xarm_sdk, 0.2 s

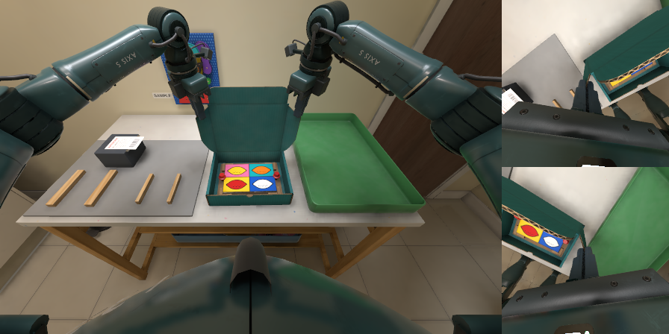R 585 -140 242, 16 4 -99, 70 -71 8, 2. L 586 148 234, 14 -7 -99, -71 -70 -5, 2. Base. Head 0 46. Camera 109 0 499, 70 0 -72, 0 -100 0
right.set_servo_cartesian([584.7, -140.4, 242.0, 175.2, -8.3, 45.6])
right.set_gripper_position(16)
left.set_servo_cartesian([585.9, 148.3, 233.8, -177.2, -8.7, -45.8])
left.set_gripper_position(16)
base.move(0.0, 0.0, 0.0)
head.move(-0.1, 45.8)

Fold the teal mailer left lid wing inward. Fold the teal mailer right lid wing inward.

right.set_servo_cartesian([573.0, -132.7, 237.3, 174.9, -12.2, 32.2])
right.set_gripper_position(0)
left.set_servo_cartesian([572.6, 140.0, 230.1, -176.8, -11.9, -32.2])
left.set_gripper_position(0)
base.move(0.0, 0.1, 0.0)
